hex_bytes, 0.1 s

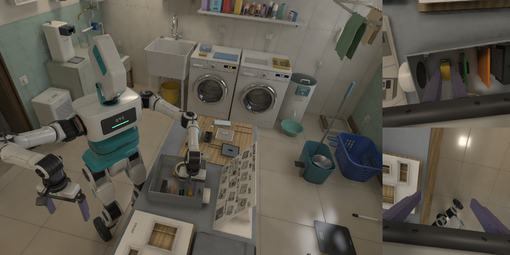R -405 835 507, 0 100 0, -98 0 17, 128. L 68 1047 787, 0 100 1, -99 0 12, 21. Base. Camera 1105, 4 61 79, 100 -7 0

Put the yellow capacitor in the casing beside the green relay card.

800800800800800800000800800800800800800FFF800800800
